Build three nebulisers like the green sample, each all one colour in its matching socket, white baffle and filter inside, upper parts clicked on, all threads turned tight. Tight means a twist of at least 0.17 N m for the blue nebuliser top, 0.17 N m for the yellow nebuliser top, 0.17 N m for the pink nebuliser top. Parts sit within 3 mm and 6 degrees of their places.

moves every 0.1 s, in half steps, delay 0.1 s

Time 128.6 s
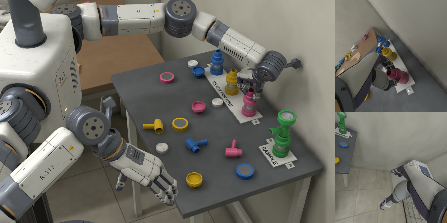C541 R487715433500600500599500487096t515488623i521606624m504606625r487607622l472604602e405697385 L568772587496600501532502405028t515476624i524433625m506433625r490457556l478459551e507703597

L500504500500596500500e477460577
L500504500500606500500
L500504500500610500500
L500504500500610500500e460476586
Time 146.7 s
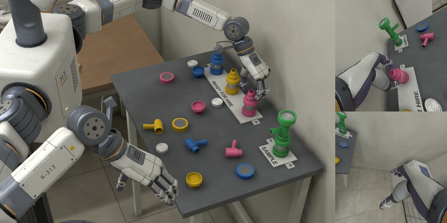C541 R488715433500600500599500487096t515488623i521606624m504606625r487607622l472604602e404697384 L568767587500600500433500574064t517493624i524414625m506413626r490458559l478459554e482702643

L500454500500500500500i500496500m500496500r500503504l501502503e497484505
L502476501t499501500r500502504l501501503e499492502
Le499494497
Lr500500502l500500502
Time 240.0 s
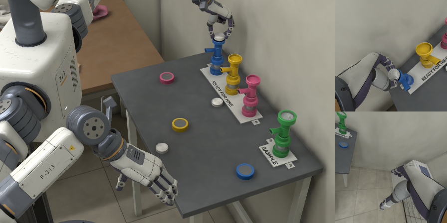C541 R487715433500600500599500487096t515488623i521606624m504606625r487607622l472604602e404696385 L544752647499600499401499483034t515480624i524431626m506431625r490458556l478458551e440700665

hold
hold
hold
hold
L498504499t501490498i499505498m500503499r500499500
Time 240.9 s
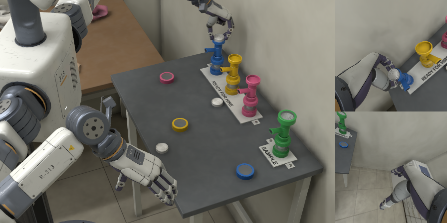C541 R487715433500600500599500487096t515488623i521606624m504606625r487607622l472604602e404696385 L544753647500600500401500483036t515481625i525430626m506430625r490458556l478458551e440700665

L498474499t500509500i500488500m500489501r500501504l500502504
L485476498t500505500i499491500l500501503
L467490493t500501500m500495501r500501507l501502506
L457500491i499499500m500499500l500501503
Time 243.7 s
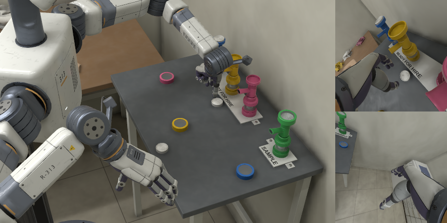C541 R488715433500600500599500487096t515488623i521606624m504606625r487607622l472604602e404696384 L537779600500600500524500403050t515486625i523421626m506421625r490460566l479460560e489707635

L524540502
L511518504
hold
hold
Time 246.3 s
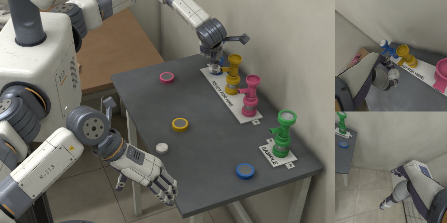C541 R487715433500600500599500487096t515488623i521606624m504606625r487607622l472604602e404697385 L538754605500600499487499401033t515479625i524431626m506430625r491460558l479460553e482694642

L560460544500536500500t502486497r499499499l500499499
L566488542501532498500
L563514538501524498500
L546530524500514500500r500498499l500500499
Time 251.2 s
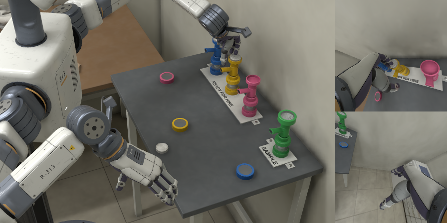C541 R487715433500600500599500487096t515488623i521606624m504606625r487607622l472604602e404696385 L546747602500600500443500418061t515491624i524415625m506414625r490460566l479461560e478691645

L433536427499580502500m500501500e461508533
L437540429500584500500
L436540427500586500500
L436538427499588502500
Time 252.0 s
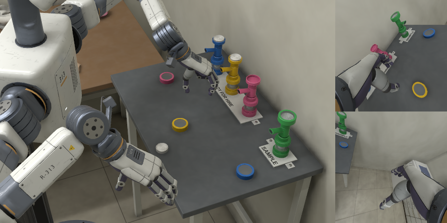C541 R487715433500600500599500487096t515488623i521606624m504606625r487607622l472604602e405697384 L521761575500600500401500513061t515491624i524415625m506415625r490460566l479461560e467697654

L436542427499588502500
L438540428499586502500
L437540429499586502500
Re500498500 L439542430497586501500e542496471
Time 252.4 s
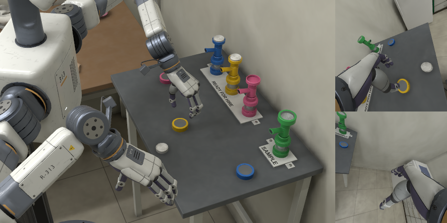C541 R487715433500600500599500487096t515488623i521606624m504606625r487607622l472604602e404697385 L509769560500600501425499566061t515491624i524415625m506415625r490460566l479461560e467698654

L438546428499588502500
L444552433500576500500
L450562439500558500500
L464560459497536501500
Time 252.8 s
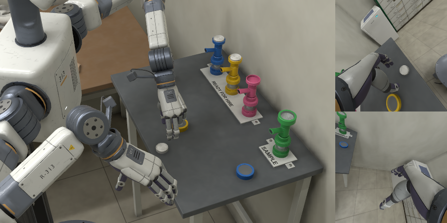C541 R487715433500600500599500487096t515488623i521606624m504606625r487607622l472604602e404696385 L495780545500600501475499597061t515491624i524415625m506415625r490460566l479461560e481699644

L480548479499518502500
L492530493
hold
hold
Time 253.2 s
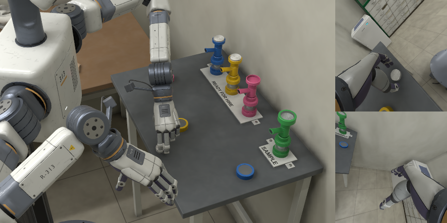C541 R487715433500600500599500487096t515488623i521606624m504606625r487607622l472604602e404696385 L492787542499600500483499599061t515491624i524415625m506415625r490460566l479461560e485702640

hold
hold
hold
L502510501t500495500i500506500m500505500
L502518501
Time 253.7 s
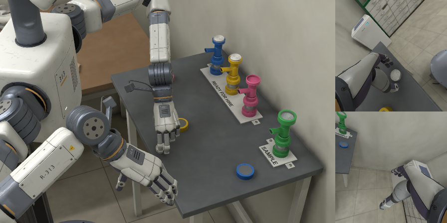C541 R487715433500600500599500487096t515488623i521606624m504606625r487607622l472604602e404696384 L493786542499600500483500599061t515491624i524415625m506415625r490460566l479461560e485702640

L500522500t500495500i500505500m500505500
L500520500t500496500i500505500m500505500
Lt500496500i500505500m500505500
Lt500496500i500505500m500505500
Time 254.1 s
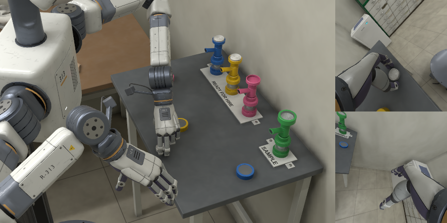C541 R487715433500600500599500487096t515488623i521606624m504606625r487607622l472604602e404696384 L493791542499600500483500599047t515485624i524423625m506422625r490460566l479461560e485705639

L500500500t500496500i500505500m500505500
L500498500t500496500i500504500m500505500
L500488500t500496500i500504500m500505500
L505474503t500496500i500504500m500505500
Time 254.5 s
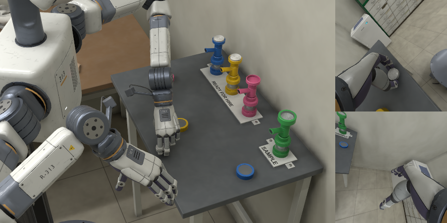C541 R487715433500600500599500487096t515488623i521606624m504606625r487607622l472604602e404696384 L493790542499600500483500599037t515480624i524429625m506428625r490460566l479461560e485705639

L521452512498496499500t500501500i500504500m500501500e490458513
L540438523500490500500t500498500i499500500m500501499
L562434536500482500500t500493499i499501500m500503499r500500499l500500499e467460530
L577440546500474500500t501487498i499503499m500505498r500500497l500500497e458480538
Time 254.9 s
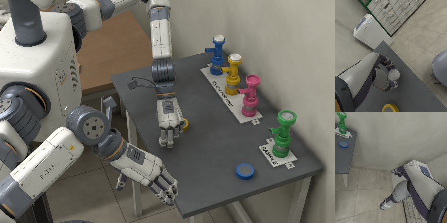C541 R487715433500600500599500487096t515488623i521606624m504606625r487607622l472604602e404696385 L498781545500600500479500598036t515481625i524430625m506430625r490460566l479461560e481696643

L588446552500468500500t501487497i500505499m500506498
L591448554500466500500t501487498i500507499m500508498r500500497l501500497
L589454553500466500500t500488498r500500497l501499497
L589454551500468500500
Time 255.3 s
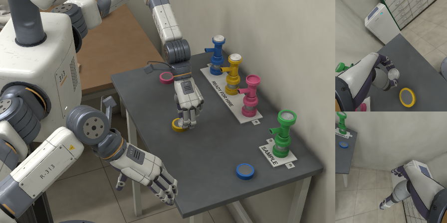C541 R487715433500600500599500487096t515488623i521606624m504606625r487607622l472604602e404696384 L515770556499600500458500591033t516479624i524431625m506430625r490460562l479461556e474694649

L590454552501468498500m500507498r500500497l500500498
L591452554501466498500t501487497r500500497l500500498
L591452554500466500500e499480497
L591452554502466501500r499499498l500499498
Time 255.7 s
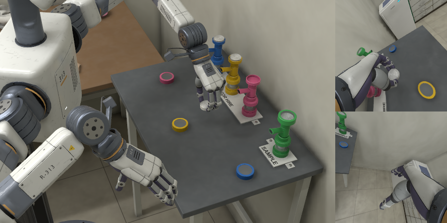C541 R487715433500600500599500487096t515488623i521606624m504606625r487607622l472604602e404696385 L531762565500600500441500581033t515479624i524431626m506431625r491460559l479460554e472692650

L590452552503468499500
L590454552501468498500
L591454554500466500500r500499499l500499499
L589460553500468500500
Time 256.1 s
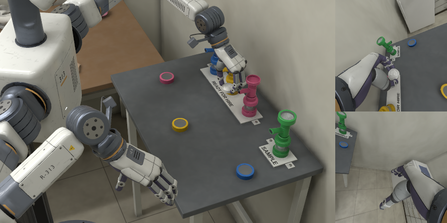C541 R487715433500600500599500487096t515488623i521606624m504606625r487607622l472604602e404697384 L549752575500600500424500565033t515479624i524431626m506431625r490459557l479459552e474689649

L581476548500476500500e524488479
L571494541501486498500r500499499e524494479
L547512527501492498500
L523522513
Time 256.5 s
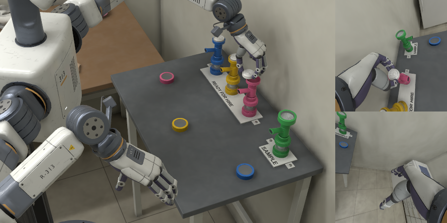C541 R487715433500600500599500487096t515488623i521606624m504606625r487607622l472604602e404697385 L567747586500600500414500551033t515479624i524431626m506431625r490458556l478458551e479687644

L505518503
hold
hold
hold
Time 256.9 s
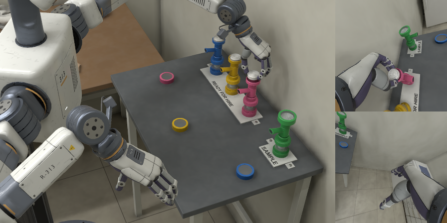C541 R487715433500600500599500487096t515488623i521606624m504606625r487607622l472604602e404697384 L568750587500600500413500550033t515479624i524431626m506431625r490458556l478458551e480688644

hold
hold
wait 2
L502500501497500501500
L503502499496500502500
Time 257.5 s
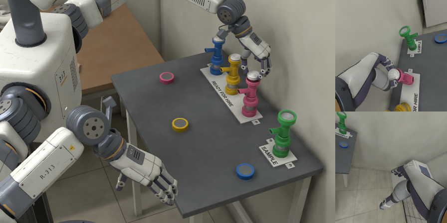C541 R487715433500600500599500487096t515488623i521606624m504606625r487607622l472604602e404697384 L568750587500600499413500550033t515479624i524431626m506431625r490458556l478458551e480688644

L503504499496500502500
L501504498
L501506498
L500510500
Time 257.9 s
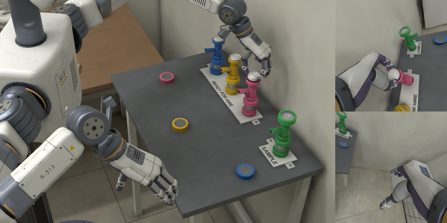C541 R487715433500600500599500487096t515488623i521606624m504606625r487607622l472604602e404697384 L568751586499600498414500550033t515479624i524431626m506431625r490458556l478458551e480689643

L500512500
L500510500
hold
L500502500
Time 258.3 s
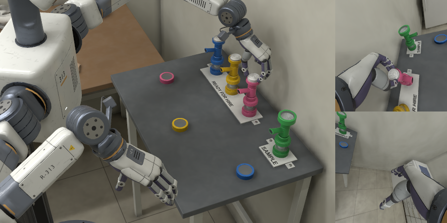C541 R487715433500600500599500487096t515488623i521606624m504606625r487607622l472604602e404696384 L568752586499600498414500550033t515479624i524431626m506431625r490458556l478458551e480689643

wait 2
Lt501494499i499503499m500503499
L499504502t501500500i500501500m500501500
Lt500502500i500498500m500498500
L500502500t500504500i500496500m500496500
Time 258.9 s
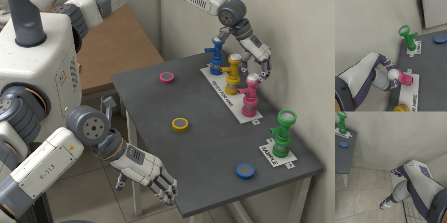C541 R487715433500600500599500487096t515488623i521606624m504606625r487607622l472604602e404697384 L568753586499600498413500550035t516481624i524430626m506430625r490458556l478458551e480689643

L500488500t499509500i500488500m500488500r500501502l500501501
L499474502t499507500m500487500r500503503l500502504
L486476508t500503500i500493500m500492500r500501506l500501503
L470490515503500499500i500499500m500499500r500501504l501501505
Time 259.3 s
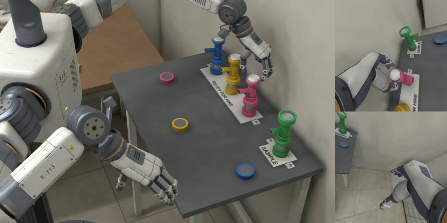C541 R488715433500600500599500487096t515488623i521606624m504606625r487607622l472604602e404697385 L568749587499600498413500550054t515488624i524419626m506418625r490460559l478460554e479689644

L460500521504500498500t500499500r500500503l501501504
L462504522504500498500r500500502l501501504
L476514514r500500502l500500502e479500516
L492520507r500500502l500500502e495502504
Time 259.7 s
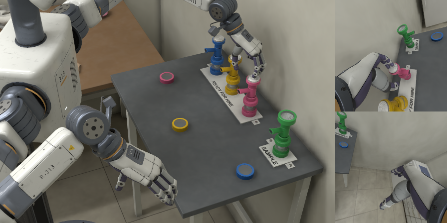C541 R487715433500600500599500487096t515488623i521606624m504606625r487607622l472604602e404696384 L561750591500600500413500550052t515487624i524420626m506419625r490460563l479461559e473689649

L500516500r500500502l500500501e504500498
Lr500500502
hold
hold
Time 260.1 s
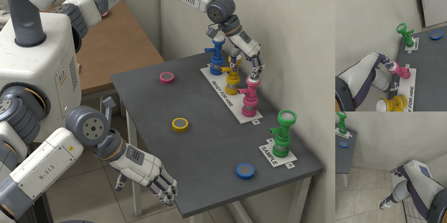C541 R487715433500600500599500487096t515488623i521606624m504606625r487607622l472604602e404696385 L561751591501600500413501550052t515487624i524420626m506420625r490460566l479461560e473689649

hold
Li499499499
hold
L500502500t500511500i499486499m500487500
L500488500i500484500m500484500
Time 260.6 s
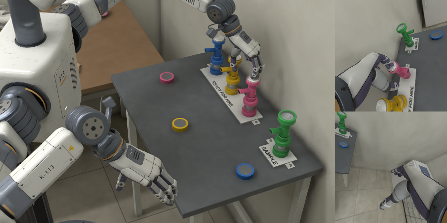C541 R487715433500600500599500487096t515488623i521606624m504606625r487607622l472604602e404696384 L561751591501600500413501550056t515489624i523417625m506418625r490460566l479461560e473689649

L501474487i500489500m500484500
L499466465i500499500m500494500
L497476434m500502500
L496500410m500504500
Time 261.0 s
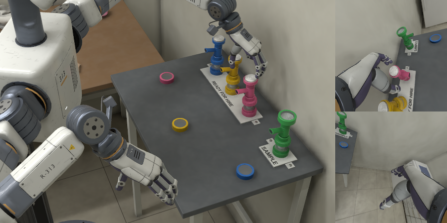C541 R487715433500600500599500487096t515488623i521606624m504606625r487607622l472604602e404696384 L561747587500600500413500550078t515498624i523407625m506403625r490460566l479461560e474688648

L497522392m500504500e550484453
L496536387e555484444
L496540387
L495540389
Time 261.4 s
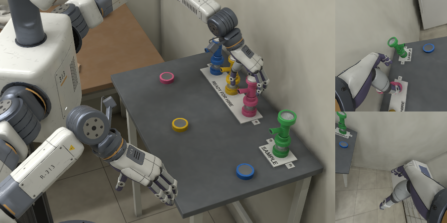C541 R488715433500600500599500487096t515488623i521606624m504606625r487607622l472604602e404696385 L560752563500600500413500550075t515498624i523407625m506408625r490460566l479461560e486684637

L495540389
L496542390e554506422
L495546391
L494552393
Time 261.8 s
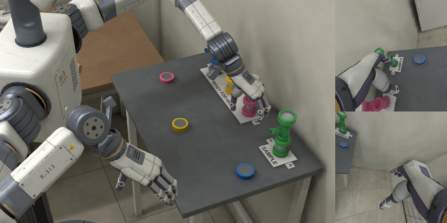C541 R487715433500600500599500487096t515488623i521606624m504606625r487607622l472604602e405697385 L559761541500600500413500550075t515498624i523407625m506408625r490460566l479461560e497686621

L494558398
L496566406e538538418
L496574419e531542421
L497582436
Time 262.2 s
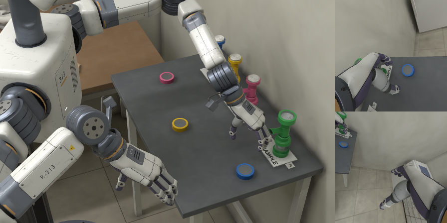C541 R487715433500600500599500487096t515488623i521606624m504606625r487607622l472604602e405697385 L558771524500600500413500550075t515498624i523407625m506408625r490460566l479461560e503691609

L499576458
L500556479
L499532495
L499514502
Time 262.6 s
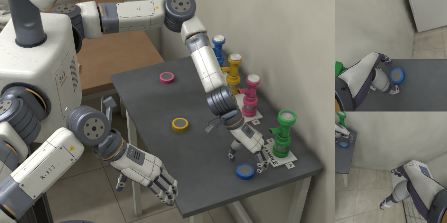C541 R488715433500600500599500487096t515488623i521606624m504606625r487607622l472604602e404697384 L558785517500600500413500550075t515498624i523407625m506408625r490460566l479461560e507702598

hold
hold
hold
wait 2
L500508500t500495500i501507500m500505500
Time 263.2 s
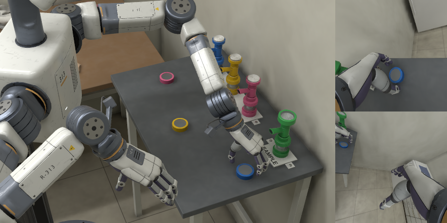C541 R487715433500600500599500487096t515488623i521606624m504606625r487607622l472604602e404697384 L558786517500600500413500550075t515498624i523407625m506408625r490460566l479461560e507702599

L498518499
L499526497t500495500i500507500m500505500
L501524498t500495500i500506500m500505500
L500516500t500495500i500506500m500505500
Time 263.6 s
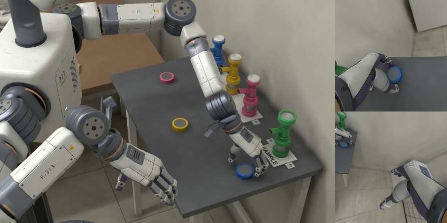C541 R487715433500600500599500487096t515488623i521606624m504606625r487607622l472604602e404697384 L558790517500600500413500550062t515492624i524416625m506414625r490460566l479461560e507705598

Lt500495500i500506500m500505500
Lt500495500i500505500m500505500
L500496500t500496500i500505500m500505500
L500486500t500501500i500500501m500505500e501482498
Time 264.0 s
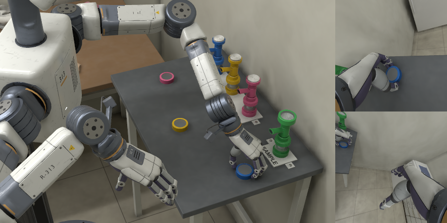C541 R487715433500600500599500487096t515488623i521606624m504606625r487607622l472604602e404697384 L557790517500600500413500550051t515488624i524422625m506420625r490460566l479461560e507705598

L501470503t500501500i500499500m500505500e501472503
L499444509t500498500i500501500m501500500
L497426521500498500500t500491500i499504500m500501500r500500499l500500499
L496410539500496500500t501485499i499506500m500503499r500500497l501500497
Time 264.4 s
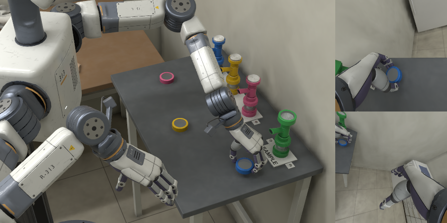C541 R487715433500600500599500487096t515488623i521606624m504606625r487607622l472604602e404696385 L557781518500600500413500550051t515488624i524422625m507422625r490460566l479461559e506698601

L494410559500494500500t501484498i499507499m499507498
L492418578500492500500t501486498r500500497e470444573
L490430591499490502500t501485498i500509498m500509498r500500497l501500497
L489442600501488503500
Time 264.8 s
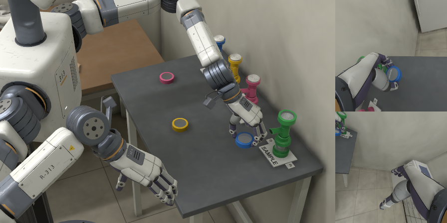C541 R487715433500600500599500487096t515488623i521606624m504606625r487607622l472604602e404697384 L556765532500600500411501545048t515486624i524423625m506422625r490460562l479461556e500688615

L489448604502488501500r500500497
L488456606502488501500r500500497l500500498e446480582
L488462610500488500500e439482583
L488470613500488500500e434488580
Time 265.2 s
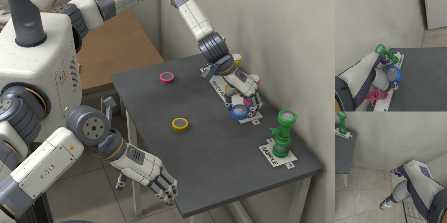C541 R487715433500600500599500487096t515488623i521606624m504606625r487607622l472604602e404696384 L553755554500600500407500537048t515486624i524424625m507423625r491460558l479461553e490684632

L488474613500490500500r499499498l500499499
L488478613501490503500
L487480615502488501500
L487482615502488501500m499507499r500498499l500499499
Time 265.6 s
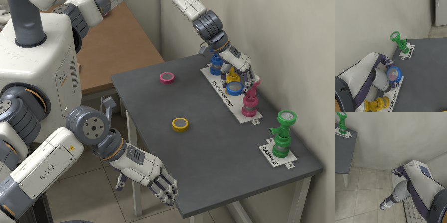C541 R487715433500600500599500487096t515488623i521606624m504606625r487607622l472604602e404697384 L551751573500600500405500531048t515486624i524424625m507423625r490460557l479460552e479684643

L487484615500488500500e424516556
L489484616500488500500e427516548
L487484615500488500500e428518542
L487484615500490500500
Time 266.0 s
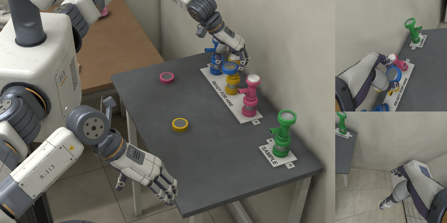C541 R487715433500600500599500487096t515488623i521606624m504606625r487607622l472604602e404697385 L548747599500600500402500522048t515486624i524423625m506423625r490458556l478459551e460689657

L488484613500490500500
L489484616502488501500
L489484616502488501500
L486486617502488501500
